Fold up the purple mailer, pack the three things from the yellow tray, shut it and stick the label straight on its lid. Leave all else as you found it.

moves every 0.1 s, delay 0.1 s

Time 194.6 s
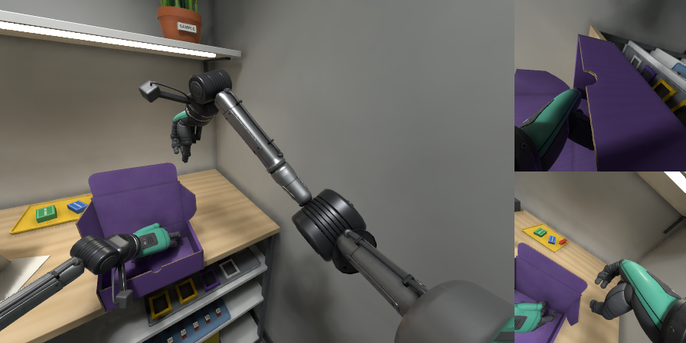C525 R450547373484598509443483581031t515524625i524570625m506569625r490540566l479539559e532555319 L431621359465578552422506438096t515513623i523398625m506394625r490460566l479461560e401577242 E474517

R466506494504503494500
R479505497503502497500
R493503500 Lt510490503
hold
Li502510502
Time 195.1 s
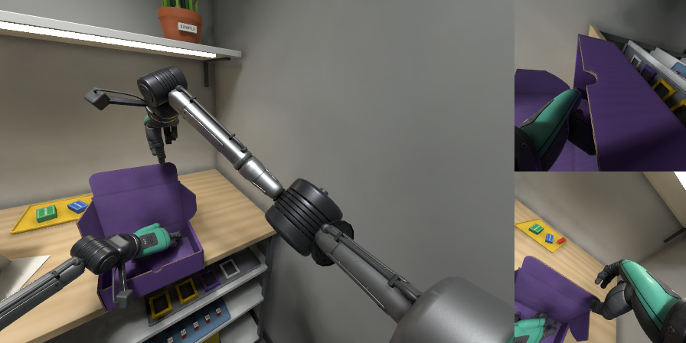C525 R437548371493598516445483582031t515524625i524570625m506569625r490540566l479539559e521549316 L431620359464578552422506438096t515512623i523399626m506394625r490460566l479461560e401577242 E474517

hold
hold
Lt509490503
R498502503
hold
hold
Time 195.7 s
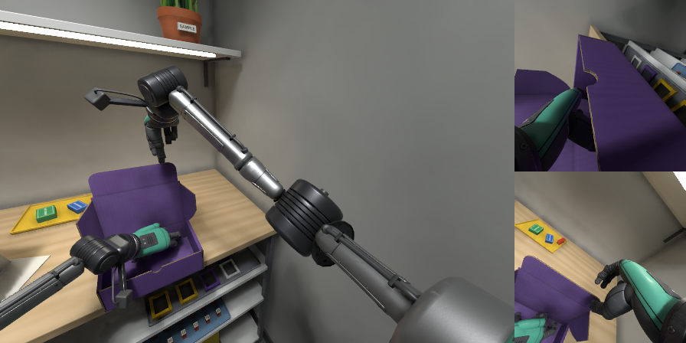C525 R437549371493598516445483582031t515524625i524570625m506569625r490540566l479539559e521550316 L431620359465578552422506438096t515512623i523400626m506394625r490460566l479461560e401577242 E474517

hold
R501511503t500504500i500497500m500498500
R502521504t500506500i500495500m500496500
R502526505499500500500 Lt509491503
R502523504i500496500m500496500 Lt509492502
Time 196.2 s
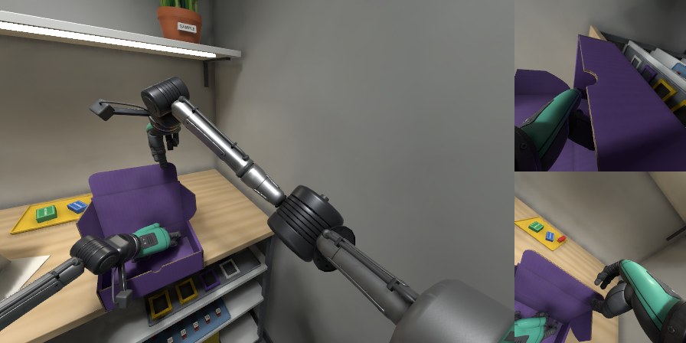C525 R438554372493598516445483582024t515528625i524567625m506567625r490540566l479539559e522553316 L431620359465578552422506438096t515512623i523400626m506394625r490460566l479461560e401577242 E474517

R501515503t501506498i500498499r500500499
Rt500501500i500498500m500499500r499500500
Rt500499500m500499500
hold
Lt508493502
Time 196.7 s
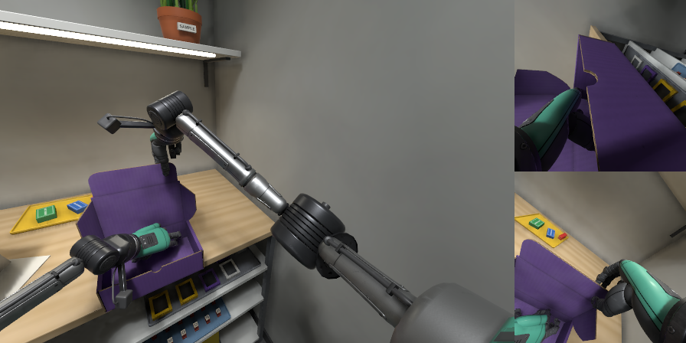C525 R439559372493599515445483582018t515531624i524564625m506564625r490540566l479539559e524557316 L431620359465578552422506438096t515512623i523400626m506394625r490460566l479461560e401577242 E474517

Rr501500500 Lt509493502
Rt500502500i500497500m500498500 Lt507493502
R499501501t500505500i500495500m500496500 Lt506493502
Ri500495500
R499501501t500504500i500495500m500496500 Lt505493502i502509502
R499501501501501500500t500504500i500495500m500496500
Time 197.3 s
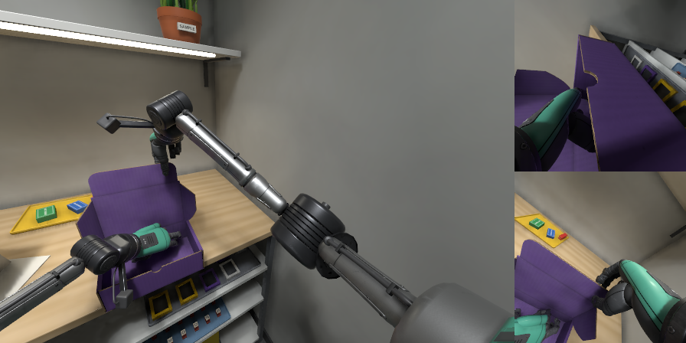C525 R439559372493599515445483582011t515533624i524559625m506560625r490540566l479539559e524557316 L432620359465578552422506438096t515512623i523400626m506394625r490460566l479461560e401577242 E474517

R502502498507500504500t500504500i500495500m500496500e515512503 Lt505493502
R505504493514500509500t500504500i500494500m500496500 Lt505493502
R507506490518499512500t500504500m500496500 Lt505493502
R507506490519499512500t500499500i500499499m500496500 Lt504493502i502508502
R506509491519499512500t500502500i499496499m501500500
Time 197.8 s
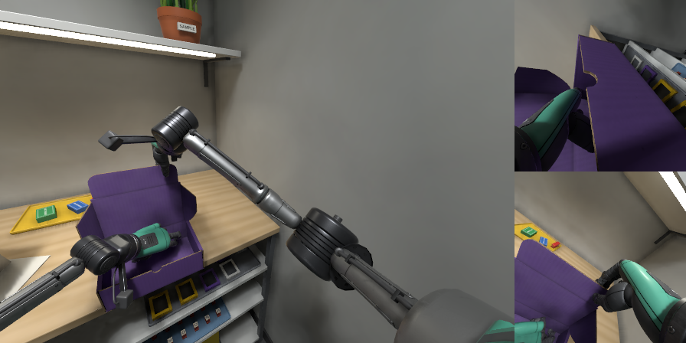C525 R440559370481593533449462577001t515538625i525554626m506555625r490540566l479539559e534566317 L432620359465578552422506438096t514512623i523400626m506394625r490460566l479461560e401577241 E474517

R506512491520499513500t500506498i498494498m500499499r500500499l500500499
R506514492520499513500t501512496i498492498m500497498r500500497l500500497 Li503507501
R505517493520499513500t501513495i497490496m499496497l501500497e527530485 Lt505494501
R504519495520500513500t501512496r500500497e523530482 Li503506501
R503522497521499513500r500500497l501501498e518531478
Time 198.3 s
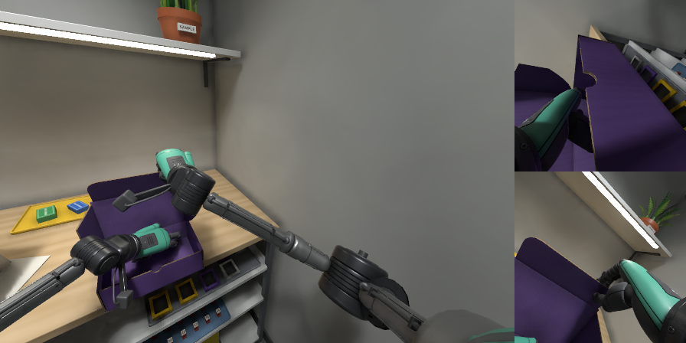C525 R443561365460567563462425555000t515539624i525555627m506554625r490540564l479539557e549582311 L431621359464577552422506438096t514511623i523400626m506394625r490460566l479461560e401577242 E474517

R501523499521499512500t502509497i498491497m500495498l501500498e512530475 Lt505492502
R500524501519499512500m500494498r500500497l500500498e505528474 Li504508502
R499525503518500512500t501507498r500500497l500500498e500524476 Lt505494502
R498525503517500510500
R497518503511499506500t501506498i497489496m499493497r499501497l500501498 Lt506495501
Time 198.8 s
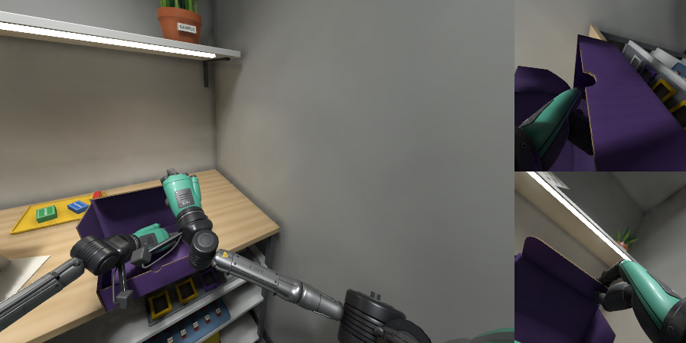C525 R445567363448527581484404522000t515542623i525555627m506556625r491540560l479539554e555597299 L431621359464577552422506438096t513510623i523399626m506394625r490460566l479461560e401577242 E474517

Li504508502
Rt501508497i497489496
R498506503m500495498r500501499l500501499 Lt505496501
hold
Rt501504499i499495498m500498499
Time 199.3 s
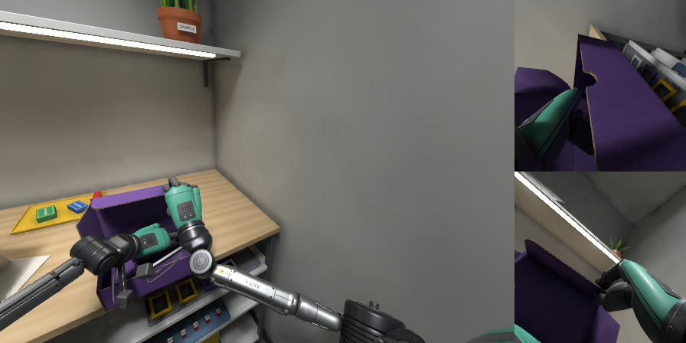C525 R445570363446515583490401511000t515540624i524554626m506554624r490541557l479541552e555599297 L431620359464577552422506438096t514509623i523399626m506394625r490460566l479461560e401577242 E474517

Rt501500500i501500500m499500500r500499500l500499501 Lt505498500i503507501
Rt500499500i500501500m500501500
Rt500498500i499501500m500501500
Rt500497500i499501500m500502500 Lt506498500
Rt500497500i499501499m500502499 Li503508502
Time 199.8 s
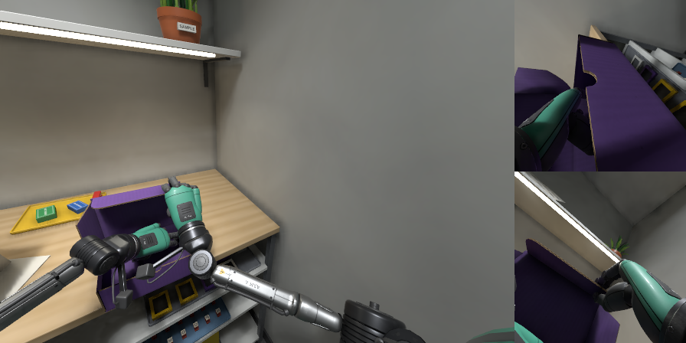C525 R445570362446515583490401512003t515539624i525557627m506557625r490540557l478540552e555599297 L431620359465577552422507438096t513510623i523400626m506394625r490460566l479461560e401577242 E474517

Rt500491500i500510499m500508499r500500502l501500502 Lt505498500i503509502
Rt500486500i499514497m500514499r500501505l500500503
Rt500488500i500516497m500515499r500500505l500499503
Ri499509497m500510499l501498503
Rm500505500r500500502l501499503 Li503509502
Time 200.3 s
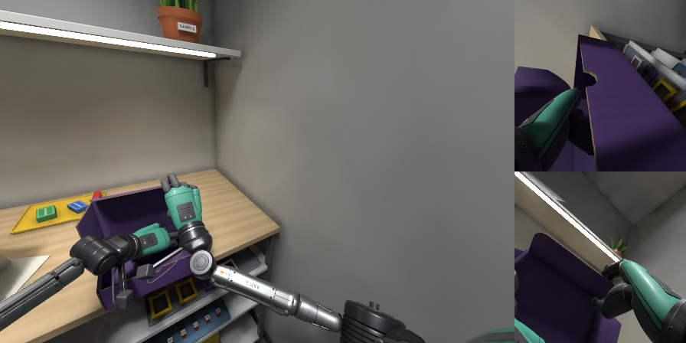C525 R445571362446516583489401512032t515526624i524573625m506573625r490541561l478540555e555599297 L431620359465578552422507438096t513511622i523400626m506394625r490460566l479461560e401577241 E474517

Ri500499499m500499500r500500502
Ri500497500m500495501r500500502l500500502
Ri500495501m500493501r500500502l500500502
Ri500494502r500500502
Ri500494501m500495500
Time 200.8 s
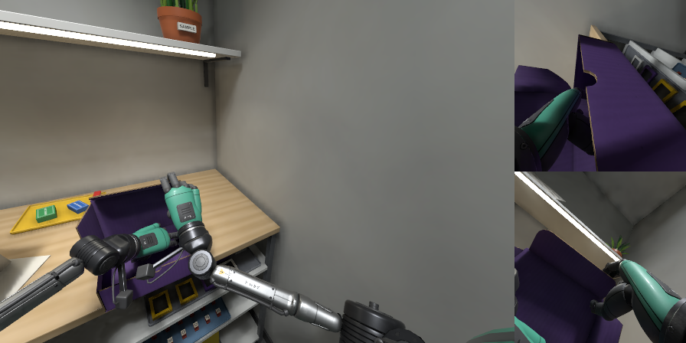C525 R445571363446516583489401512036t515524624i523575624m506574625r490540564l479539559e555599297 L431620359465578552422507438096t513511622i523400626m506394625r490460566l479461560e401577241 E474517

Ri500495501
Ri500495500m500496499
hold
hold
hold
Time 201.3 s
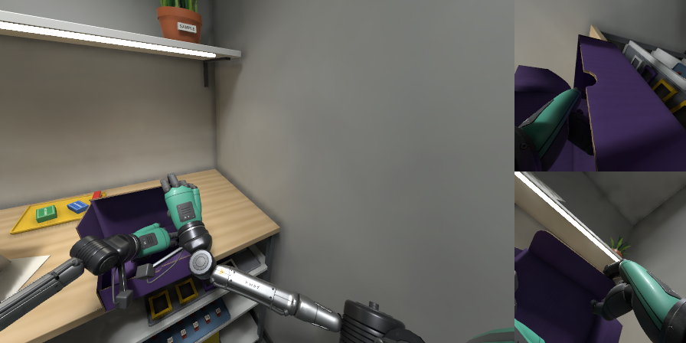C525 R445570363446516583489401512032t515524624i524570625m506570625r490540566l479539559e555599297 L431620359465577552422507438096t513511622i523400626m506394625r490460566l479461560e401577241 E474517

R499502503
R500499501496501497500i500497500m501498500 L497506500
R502494497489501493500 L498498500
R505487492484501490500 L499493500498503500500
R507482488483500489500e507488512 L500492502499508500500t502500501
R507481487484500489500i500500499m499501500e505482518 L502493505500512500500t498503501i500499500
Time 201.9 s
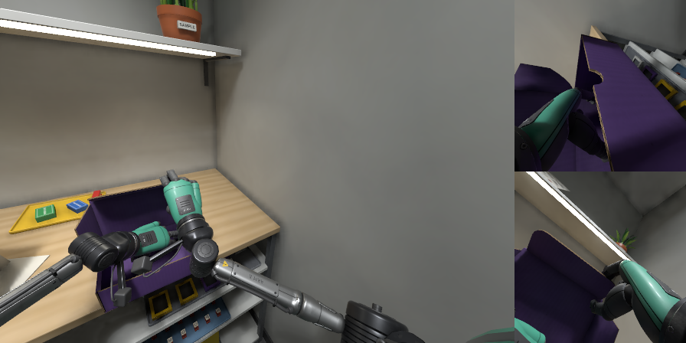C525 R446568360449532580481405526030t515524624i524568626m507568625r490540566l479539559e556598296 L432619358466578552421506439094t518509622i526407627m506394625r490460566l479461560e400576241 E474517

R506485490484500490500i500502500e499481518 L503496508500513500500i498489498
R505488495485501490500 L502498511500509500500t497502500i498487497
R505489499486501491500m500501500 L500499514500503500500i498490497
R507490501487500492500 L499500516500498500500
R510490503487500492500 L499499516500496500500
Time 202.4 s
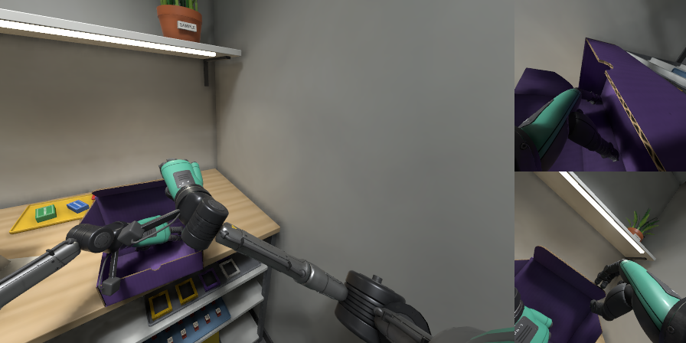C525 R450561356459562567465421551031t515524624i524570626m506569625r490540566l479539559e555589305 L433617364475578557412506453096t515512623i524396625m506394625r490460566l479461560e403573246 E474517

R512490506488500492500 L499499515500496500500
R513491508488500492500 L499500514500497500500
R512494508489501493500 L499501514500497500500
R509495507491501495500 L500500515
R506497504494500497500 L501497508500499500500
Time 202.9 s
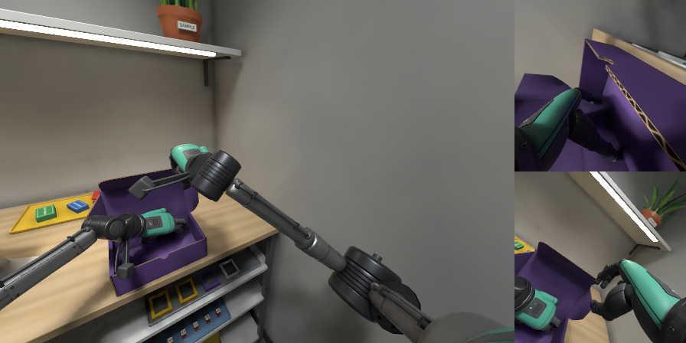C525 R457557358469580551454441566031t515524624i524570626m506570625r490540566l479539559e553581311 L432617372471579555415506447096t515512623i524397625m506394625r490460566l479461560e409571253 E474517

L504494497
L505490486499499500500
L506485479497499499500
L503480474495498497500
R500500500 L499478469491497495500e478489484
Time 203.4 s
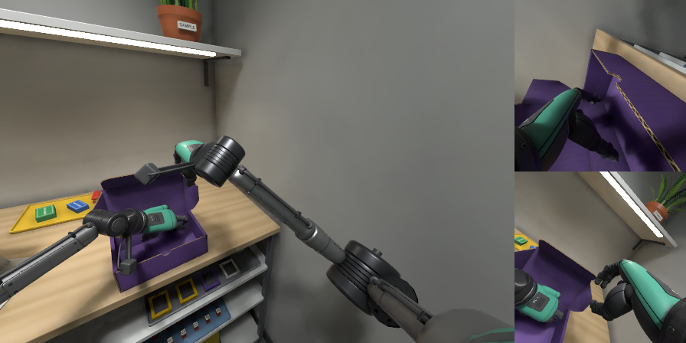C525 R458557359472584547453445569031t515524624i524570626m506570625r490540566l479539559e553579312 L434613369471580553416505446096t515512623i524397625m506394625r490460566l479461560e406570251 E474517

L495475464489496493500e476486482
L491472460488496493500
L490477465490497494500
L494486480
L498495492498499498500
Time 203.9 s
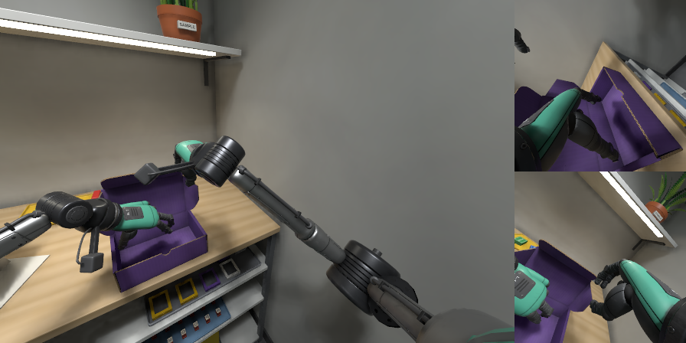C525 R458557359472584547453445569031t515524624i524570626m506570625r490540566l479539559e553579312 L431600350477590537420504440096t515512623i524397625m506394625r490460566l479461560e394564241 E474517

hold
L500500500499500500500
hold
hold
hold
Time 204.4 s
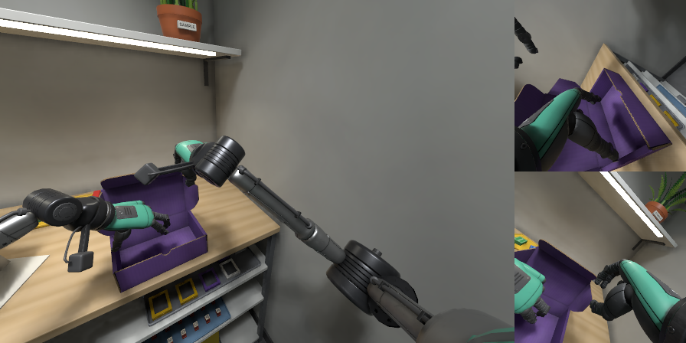C525 R458557359472584547453445569031t515524624i524570626m506570625r490540566l479539559e553579312 L431599348478591535421504439096t515512623i524397625m506394625r490460566l479461560e393563240 E474517

hold
R501499499 L500500499
R502498498 L500499499
L500499499
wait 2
R501492484496508500500e487493503 L489494483496494496500
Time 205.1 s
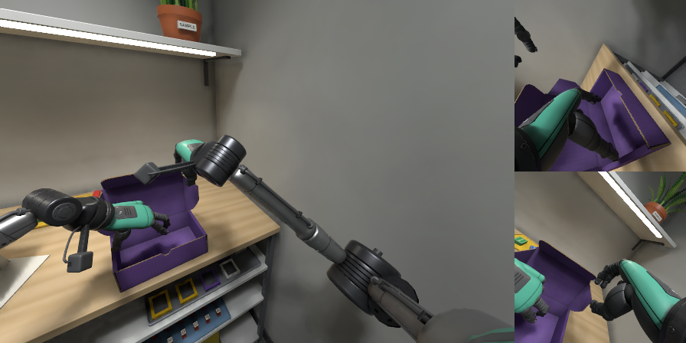C525 R459556359472584547453445569031t515524624i524570626m506570625r490540566l479539559e553579312 L431598348478591535421504439096t515512623i524397625m506394625r490460566l479461560e393563239 E474517

R502486467492516500500e472489505 L478489467492488493500
R501488455490521500500 L472491457490485491500
R501496451489524500500e460482504 L471499454488484489500
R493495456492517500500e482449517 L477502463490487491500
R492495472496509499500e511415526 L488501478494492495500
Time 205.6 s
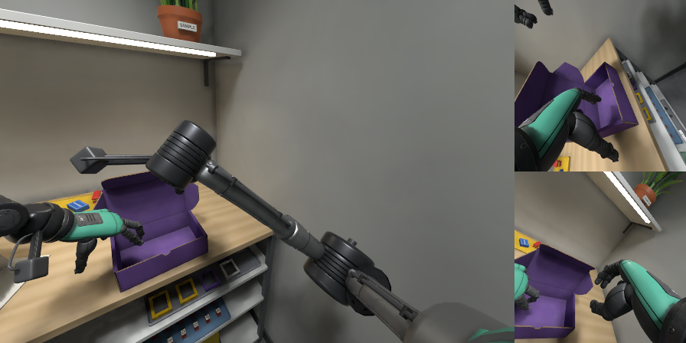C525 R460553342484590541476456586031t515524624i524570626m506570625r490540566l479539559e540574314 L420596331485597518435504424096t515512623i524397625m506394625r490460566l479461560e386561226 E474517

R506500491495509499500e525412519 L496500488496495497500
R512502497494509500500e515447507 L498500491496496497500
R506499494495507500500e500478501 L497500491497497498500
R499498490497505500500e494482499 L495500490497497498500
R498498490497505500500e497473498 L495500489497496497500
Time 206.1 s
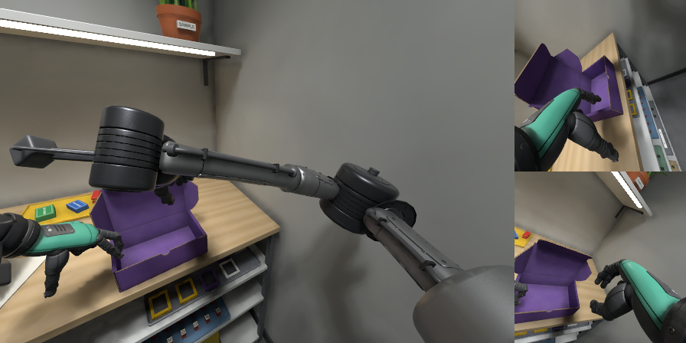C525 R461553333491593536490463592031t515524624i524570626m506570625r490540566l479539559e544542321 L416597322490599508444502417096t515512623i524397625m506394625r490460566l479461560e383560219 E474517

R500498490497505500500e498470497 L496499489498496497500
R500498490497505500500e497472496 L497500490498497498500
R500498491497505500500e495476495 L497500490497497498500
R500499491498505500500e495479495 L497500490497496498500
R500499490498505500500e495478494 L497501490497496497500
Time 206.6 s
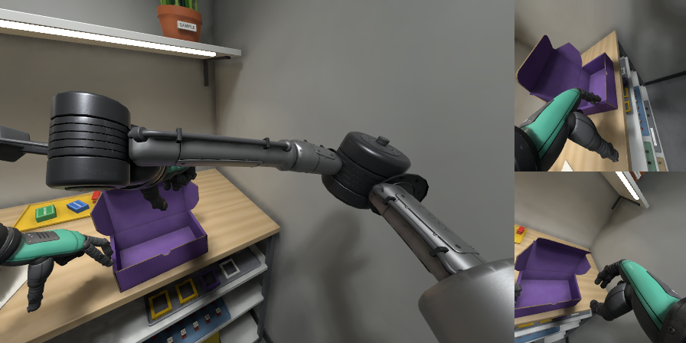C525 R461552328494594532499467595031t515524624i524570626m506570625r490540566l479539559e542528319 L414597316495600503450500414096t515512623i524397625m506394625r490460566l479461560e382559214 E474517

R499498476493511500500e485457483 L490512479494493494500
R498494458489521500500e473438469 L481525465490487491500
R499495461491520500500e476453471 L483526468491488492500
R499496481e490480486 L492511485
hold
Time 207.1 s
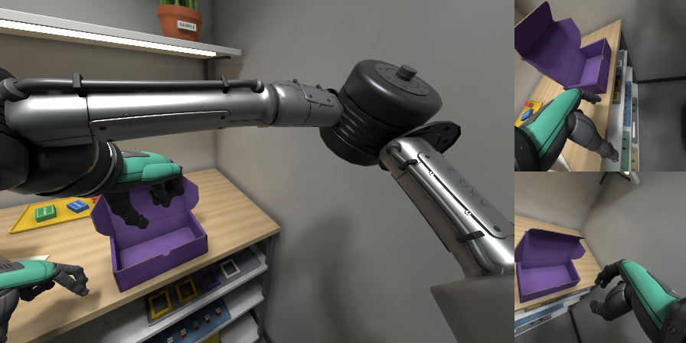C525 R461551314501597522524478595031t515524624i524570626m506570625r490540566l479539559e534506310 L409605303507599491464494407096t515512623i524397625m506394625r490460566l479461560e380559203 E474517

hold
L501500501
hold
R499499497
R499500498 L499499499
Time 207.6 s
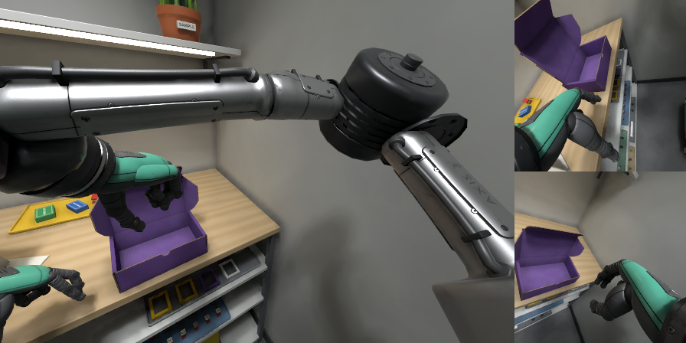C525 R461551313501598521525480595031t515524624i524570626m506570625r490540566l479539559e533506308 L408605302507599490465494407096t515512623i524397625m506394625r490460566l479461560e380559202 E474517

R499500499 L499499499
hold
L500500500
hold
L500499500
R501495500e500496499 L500495500e501499500
